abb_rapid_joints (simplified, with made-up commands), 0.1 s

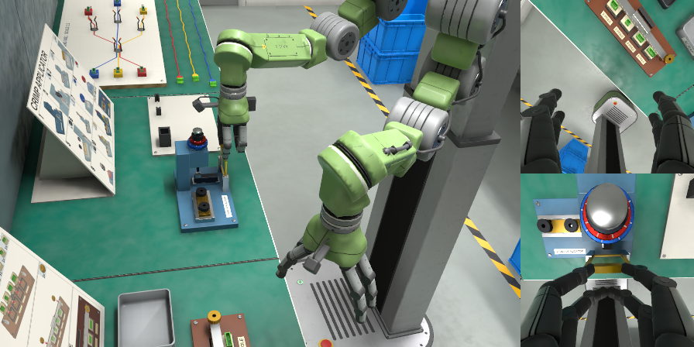R joints -24 -28 80 51 133 131 -111, 429 -43 921, -1 0 -100, -5 -100 0, 34, tips 19 -24 147, 18 27 147, -18 6 142, -18 -7 142. L joints 41 -20 83 51 116 152 -154, 386 462 997, -1 0 -100, 65 -76 0, 126, tips 18 74 147, 18 -74 147, -18 -74 147, -18 74 147. Torso joints 772. Base. Camera 682 970 1681, -24 -74 -62, -96 26 7
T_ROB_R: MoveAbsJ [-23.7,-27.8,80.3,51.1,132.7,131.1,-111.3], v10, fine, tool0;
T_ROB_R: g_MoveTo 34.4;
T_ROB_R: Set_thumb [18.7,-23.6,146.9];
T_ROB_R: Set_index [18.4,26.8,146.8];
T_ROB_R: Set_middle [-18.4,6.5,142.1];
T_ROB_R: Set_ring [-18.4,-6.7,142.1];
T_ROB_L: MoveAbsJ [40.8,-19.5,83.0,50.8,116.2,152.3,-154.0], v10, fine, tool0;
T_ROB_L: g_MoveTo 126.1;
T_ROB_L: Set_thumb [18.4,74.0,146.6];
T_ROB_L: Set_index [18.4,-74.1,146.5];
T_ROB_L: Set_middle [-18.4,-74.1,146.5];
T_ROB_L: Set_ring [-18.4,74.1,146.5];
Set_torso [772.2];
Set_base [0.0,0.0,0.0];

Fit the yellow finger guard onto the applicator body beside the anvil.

T_ROB_R: MoveAbsJ [-23.7,-27.6,79.3,51.4,133.3,130.1,-110.7], v40, fine, tool0;
T_ROB_R: g_MoveTo 19.2;
T_ROB_R: Set_thumb [18.7,-9.2,142.1];
T_ROB_R: Set_index [18.4,6.0,140.6];
T_ROB_R: Set_middle [-18.4,4.3,141.0];
T_ROB_R: Set_ring [-18.4,-3.8,140.8];
Set_base [0.1,0.1,0.0];
